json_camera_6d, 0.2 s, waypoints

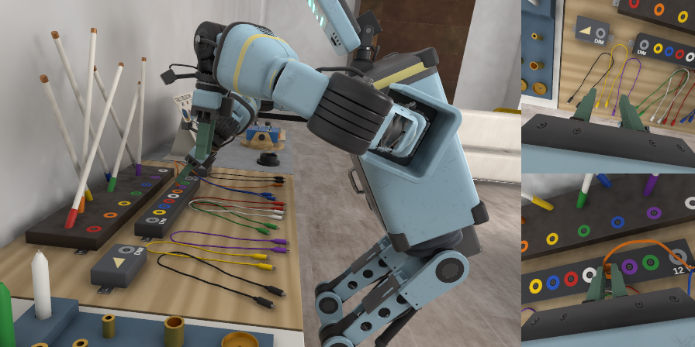R -238 14 1142, -64 73 25, 7 -27 96, 12. L -115 -46 774, -17 95 27, 6 -26 96, 42. Base. Camera 421, 9 -96 -27
{"right": {"position": [-0.238, 0.014, 1.142], "rotation": [-0.768, -0.629, -0.122, 0.067, -0.268, 0.961], "gripper": 0.012}, "left": {"position": [-0.115, -0.046, 0.774], "rotation": [-0.983, -0.184, 0.016, 0.064, -0.261, 0.963], "gripper": 0.042}, "base": [0.000, 0.000, 0.000]}

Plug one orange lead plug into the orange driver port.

{"right": {"position": [-0.238, 0.027, 1.144], "rotation": [-0.764, -0.634, -0.123, 0.066, -0.266, 0.962], "gripper": 0.000}, "left": {"position": [-0.115, -0.046, 0.774], "rotation": [-0.983, -0.184, 0.016, 0.064, -0.261, 0.963], "gripper": 0.042}, "base": [0.000, 0.000, 0.000]}
